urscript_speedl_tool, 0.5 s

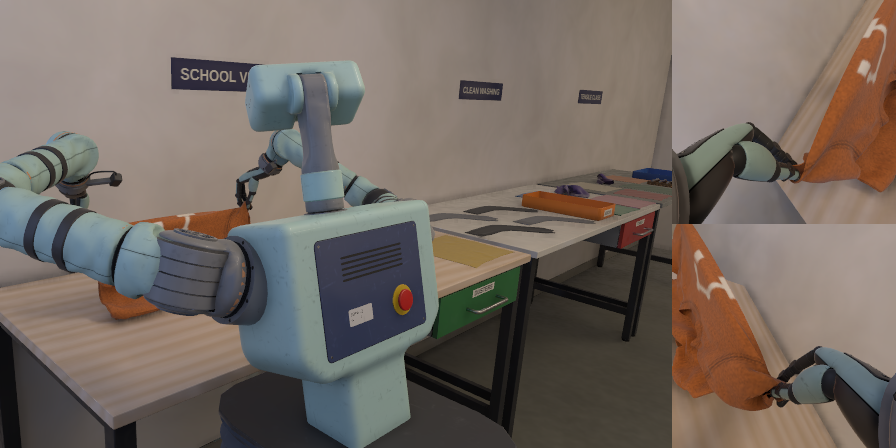R -217 322 1475, -4 100 2, -93 -4 38, 0, tips 15 40 104, 18 53 107, 3 36 105. L -525 322 1167, -2 100 3, 46 4 -89, 0, tips 14 -33 106, 17 -43 106, 7 -41 107. Base. Camera 1336, 1 24 97, 100 -5 0

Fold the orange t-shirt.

speedl(in_tool([0.028, -0.073, 0.077, 0.05, 0.01, -0.01]), a=5) # right
rq_move(255) # right
set_thumb([0.000, 0.000, 0.000]) # right
set_index([0.000, 0.000, 0.000]) # right
set_middle([0.000, 0.000, 0.000]) # right
speedl(in_tool([0.025, 0.075, 0.076, -0.05, 0.01, 0.00]), a=5) # left
rq_move(255) # left
set_thumb([0.000, 0.000, 0.000]) # left
set_index([0.000, 0.000, 0.000]) # left
set_middle([0.000, 0.000, 0.000]) # left
set_base([0.000, 0.000, 0.000])
